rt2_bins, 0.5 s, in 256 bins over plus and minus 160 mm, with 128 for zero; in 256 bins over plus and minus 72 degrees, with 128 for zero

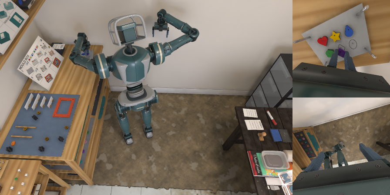R 331 -357 287, 1 1 -100, -39 -92 -1, 110. L 589 304 55, 0 1 -100, 70 -71 0, 20. Base. Camera -1031 249 1402, 55 -19 -81, -33 -94 0

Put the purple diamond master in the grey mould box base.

0 128 128 128 128 128 128 0 128 128 121 128 128 128 255 128 128 128
